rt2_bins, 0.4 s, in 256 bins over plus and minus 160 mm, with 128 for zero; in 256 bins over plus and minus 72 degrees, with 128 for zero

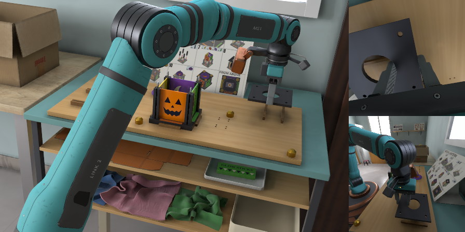R 836 -379 98, -1 -1 -100, -100 -6 1, 39. Camera -422 -456 607, 86 27 -44, 33 -94 7

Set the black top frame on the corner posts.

0 94 183 158 128 128 128 187
